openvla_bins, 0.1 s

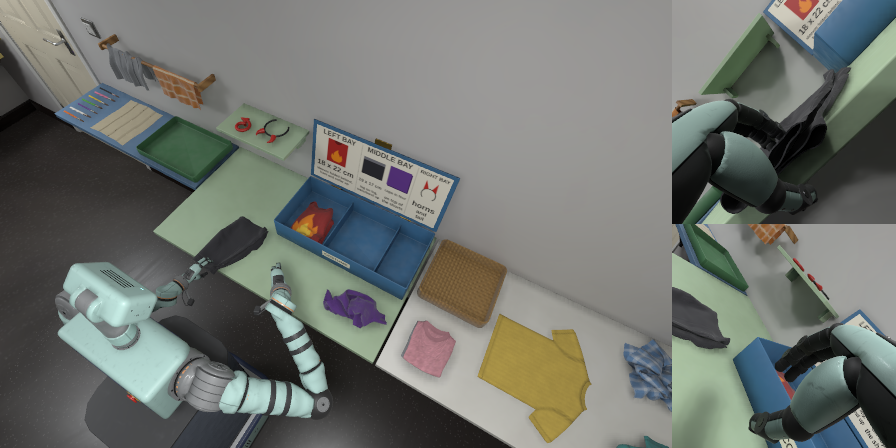R -200 189 1261, -7 21 97, -15 -97 20, 43, tips 12 11 104, 18 68 106, 3 67 106. L -541 187 1542, 31 -3 95, -39 91 16, 43, tips 13 -15 105, 18 -74 105, 3 -68 105. Base. Camera 1385, 1 -56 -83

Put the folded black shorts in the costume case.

128 128 128 128 128 128 138 128 128 128 128 128 128 128 128 128 128 128 128 128 128 128 119 128 128 128 128 128 128 128 129 128 128 128 128
